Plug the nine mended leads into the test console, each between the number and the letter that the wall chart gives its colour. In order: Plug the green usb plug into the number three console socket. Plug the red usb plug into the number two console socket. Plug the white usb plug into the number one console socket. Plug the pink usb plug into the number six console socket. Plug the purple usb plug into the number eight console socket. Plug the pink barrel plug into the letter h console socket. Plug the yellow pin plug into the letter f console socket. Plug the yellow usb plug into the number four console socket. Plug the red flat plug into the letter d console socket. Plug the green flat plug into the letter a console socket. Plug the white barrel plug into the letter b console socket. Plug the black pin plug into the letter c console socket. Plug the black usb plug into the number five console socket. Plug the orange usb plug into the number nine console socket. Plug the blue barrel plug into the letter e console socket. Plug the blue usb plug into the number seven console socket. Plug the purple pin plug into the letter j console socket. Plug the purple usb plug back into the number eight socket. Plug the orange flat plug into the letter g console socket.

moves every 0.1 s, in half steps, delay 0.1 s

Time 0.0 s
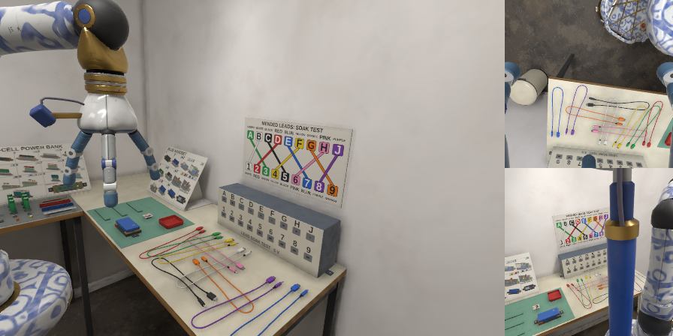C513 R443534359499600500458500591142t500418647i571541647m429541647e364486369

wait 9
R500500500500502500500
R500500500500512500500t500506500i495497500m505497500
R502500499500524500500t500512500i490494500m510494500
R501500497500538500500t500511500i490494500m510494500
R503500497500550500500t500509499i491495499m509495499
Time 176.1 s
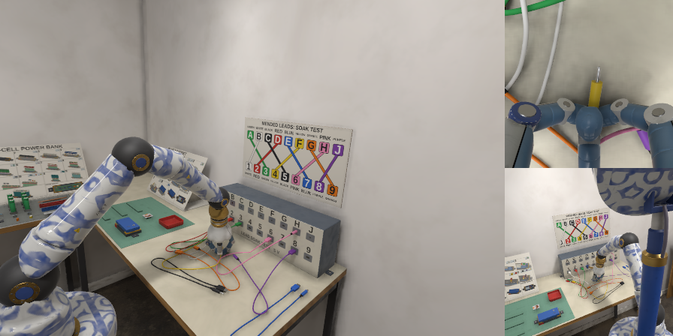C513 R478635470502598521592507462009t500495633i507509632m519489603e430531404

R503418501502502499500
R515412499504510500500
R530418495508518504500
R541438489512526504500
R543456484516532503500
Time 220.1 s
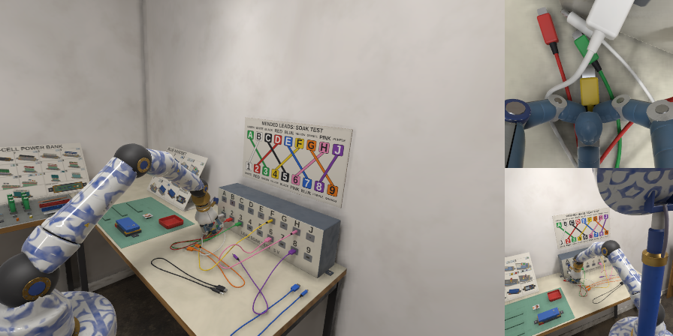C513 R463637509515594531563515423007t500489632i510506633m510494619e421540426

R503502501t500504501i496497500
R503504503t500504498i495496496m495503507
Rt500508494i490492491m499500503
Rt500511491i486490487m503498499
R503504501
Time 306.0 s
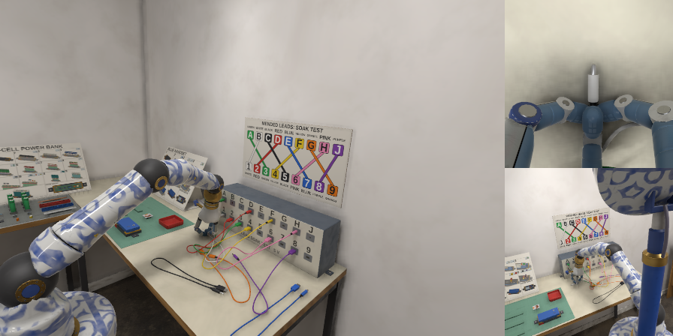C513 R460637504486598516592506539004t500494634i512510634m509499625e434550425

Rt500512490i485489488m502495500
Rm505494492
Rt500512491m505494492
Rm504495492
Rt500510492i490490489m504496491
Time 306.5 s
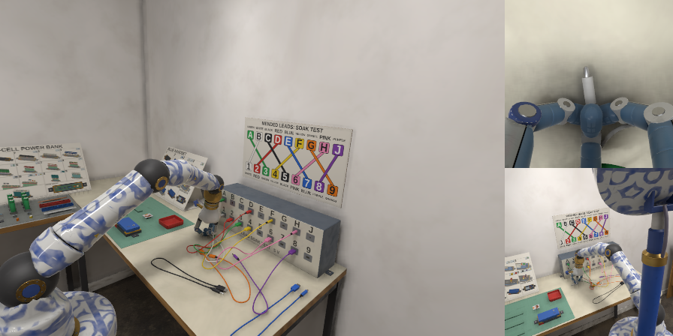C513 R460637505486598516592506539005t500496632i507509632m514493617e434550425

Rt500508494m504497492
Ri490489490m503497492
Rm502498494
Rm501499495
hold
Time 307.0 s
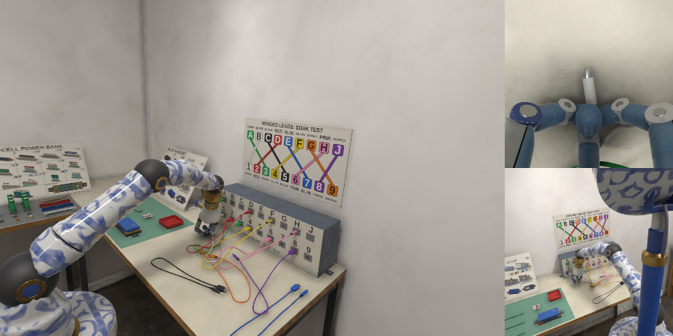C513 R460637505486598516592506539009t500496632i507509632m518489606e434550425

hold
R500498500
R500494500
R498486501
R498482501
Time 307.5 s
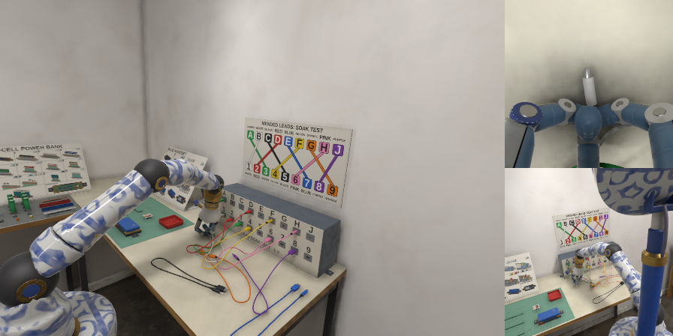C513 R460636505487598516592506539009t500496632i507509632m519489604e434549425

R498488501
hold
hold
hold
R500480500
R500458500
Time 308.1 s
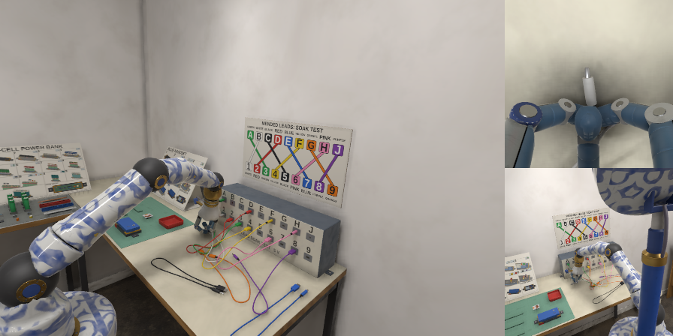C513 R459634505486598516592506539009t500496632i507509632m519489604e433548425

R500436500
R500420500500502500500
R499408496501510502500e492476484
R497402493502522506500
R500412487505540507500
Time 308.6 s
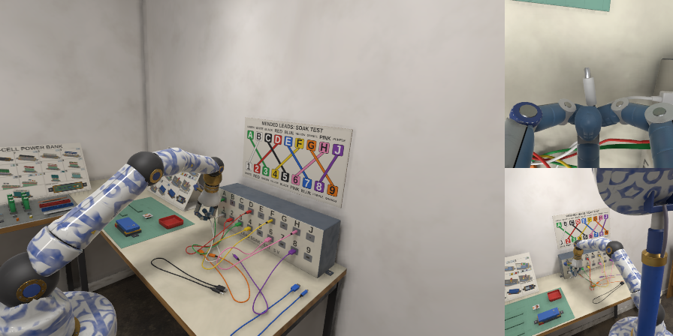C513 R459614504487598517594507534009t500496632i507509632m519489604e430542421

R499428485505554509500
R499450485508560510500
R504472488509564507500
R504486488511566507500
R504490488512566504500
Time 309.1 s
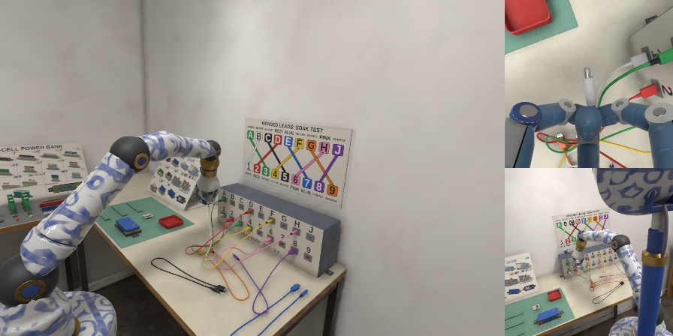C513 R460600501493595530598513483009t500496632i507509632m519489604e423530412

R505494490511564502500
R505498492511564502500
R506502493513566500500
R507504495512566498500
R510508498512566498500
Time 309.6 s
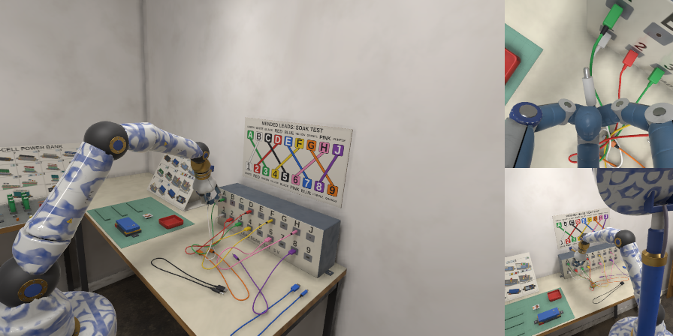C513 R462599499513591540570520432009t500496632i507509632m519489604e411522407

R517512506511564496500
R529524519511560494500
R537538531508554493500
R539540535504538494500
R531532531502520495500
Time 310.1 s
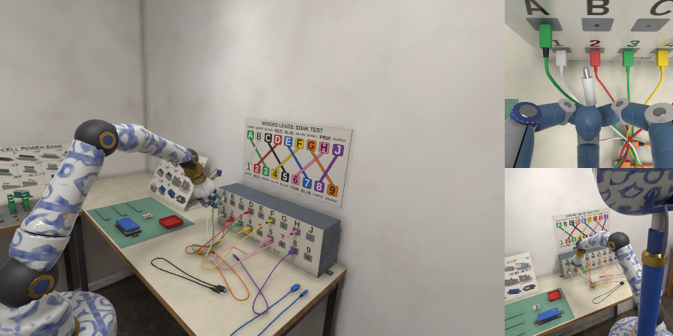C513 R470605504537586534526526407009t500496632i507509632m519489604e406527418

R523524521501510497500
R514516516499506498500
R510510509
R504506505
R503500503502500499500
